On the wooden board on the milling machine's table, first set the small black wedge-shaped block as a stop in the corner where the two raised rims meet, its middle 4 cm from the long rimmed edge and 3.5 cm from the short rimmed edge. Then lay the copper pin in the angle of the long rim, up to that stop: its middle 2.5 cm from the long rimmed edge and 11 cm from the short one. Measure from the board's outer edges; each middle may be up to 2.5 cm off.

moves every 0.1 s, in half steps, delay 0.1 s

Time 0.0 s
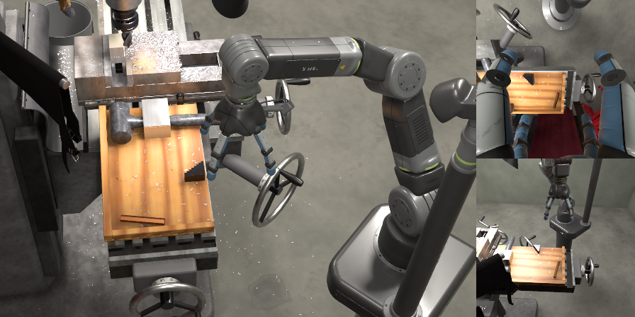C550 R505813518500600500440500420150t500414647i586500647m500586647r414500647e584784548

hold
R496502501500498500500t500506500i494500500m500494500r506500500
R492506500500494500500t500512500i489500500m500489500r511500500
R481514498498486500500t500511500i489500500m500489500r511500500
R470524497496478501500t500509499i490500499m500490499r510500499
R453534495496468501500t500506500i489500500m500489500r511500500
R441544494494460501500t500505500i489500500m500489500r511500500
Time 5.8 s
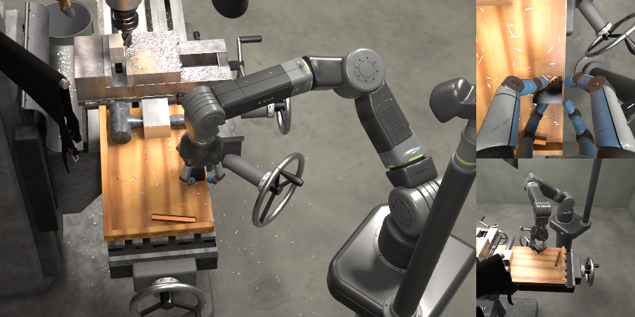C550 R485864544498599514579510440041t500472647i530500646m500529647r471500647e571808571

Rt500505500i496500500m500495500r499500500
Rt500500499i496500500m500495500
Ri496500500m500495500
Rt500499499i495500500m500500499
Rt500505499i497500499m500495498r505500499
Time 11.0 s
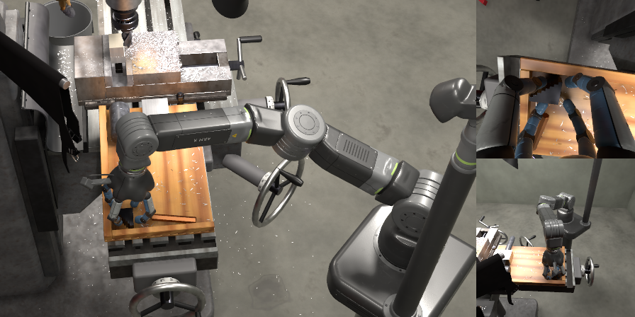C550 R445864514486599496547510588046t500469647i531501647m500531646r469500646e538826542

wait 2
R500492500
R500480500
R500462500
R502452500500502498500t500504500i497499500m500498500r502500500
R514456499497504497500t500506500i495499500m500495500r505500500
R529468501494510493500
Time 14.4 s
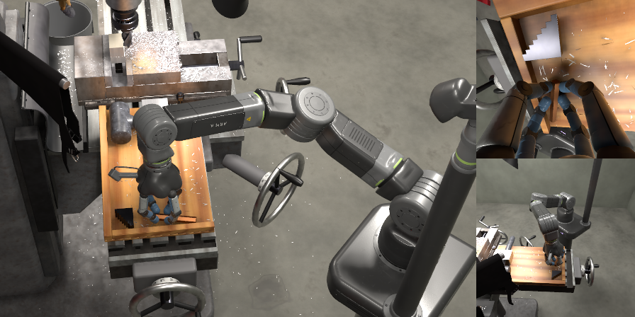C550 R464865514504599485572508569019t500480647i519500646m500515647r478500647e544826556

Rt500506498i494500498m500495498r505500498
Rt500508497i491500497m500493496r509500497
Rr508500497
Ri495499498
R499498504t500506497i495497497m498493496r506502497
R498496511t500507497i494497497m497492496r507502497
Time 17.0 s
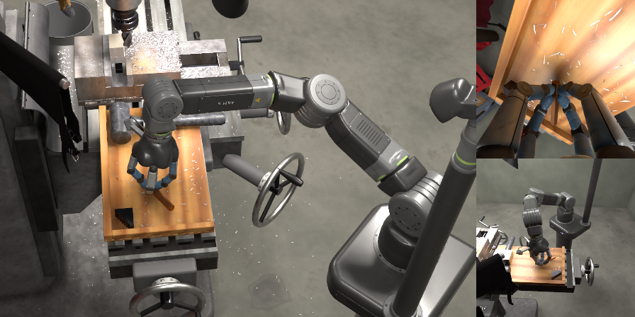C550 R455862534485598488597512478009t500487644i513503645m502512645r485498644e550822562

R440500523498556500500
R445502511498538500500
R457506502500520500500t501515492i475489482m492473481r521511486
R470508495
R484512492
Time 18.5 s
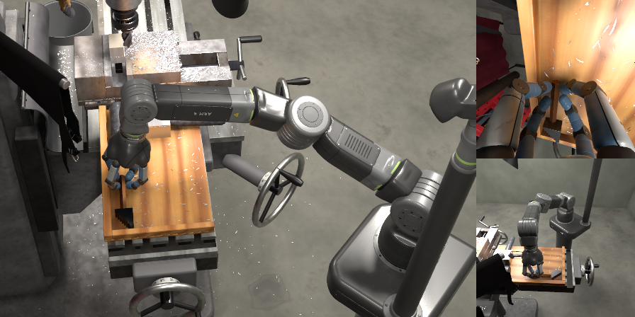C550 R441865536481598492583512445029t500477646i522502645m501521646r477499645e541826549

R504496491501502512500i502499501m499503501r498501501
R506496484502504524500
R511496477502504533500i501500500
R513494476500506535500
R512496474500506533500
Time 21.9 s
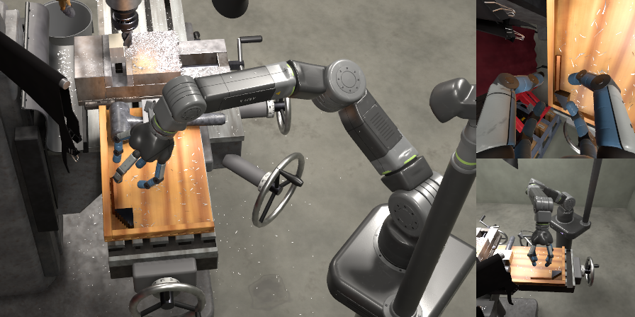C550 R447846528452588495572536441060t500462646i538500647m500538647r462500646e560811565

done
